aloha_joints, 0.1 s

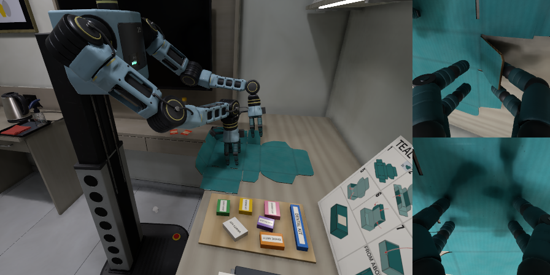R joints 39 -8 -64 56 25 -80 -26, 456 59 869, 12 -2 -99, 14 99 0, 82, tips 19 -49 131, 19 49 131, -19 48 131, -19 -48 131. L joints 38 24 -34 57 57 -73 -90, 571 214 903, 12 -34 -93, 16 93 -32, 31, tips 19 24 131, 19 -23 131, -19 -23 131, -19 23 131. Torso joints 863. Base. Camera 420 -767 1389, -9 88 -46, 100 8 -2
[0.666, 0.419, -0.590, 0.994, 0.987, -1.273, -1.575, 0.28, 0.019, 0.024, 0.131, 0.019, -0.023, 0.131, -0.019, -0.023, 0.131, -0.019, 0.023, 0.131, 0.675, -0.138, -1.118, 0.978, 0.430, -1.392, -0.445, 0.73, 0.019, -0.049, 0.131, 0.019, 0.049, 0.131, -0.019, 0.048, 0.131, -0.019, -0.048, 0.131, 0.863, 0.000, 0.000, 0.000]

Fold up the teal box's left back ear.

[0.667, 0.400, -0.626, 1.079, 0.929, -1.308, -1.464, 0.27, 0.018, 0.023, 0.132, 0.019, -0.024, 0.131, -0.019, -0.023, 0.131, -0.019, 0.023, 0.131, 0.671, -0.150, -1.129, 0.941, 0.415, -1.367, -0.436, 0.60, 0.019, -0.042, 0.132, 0.019, 0.041, 0.132, -0.019, 0.048, 0.131, -0.019, -0.048, 0.131, 0.862, 0.000, 0.000, 0.000]
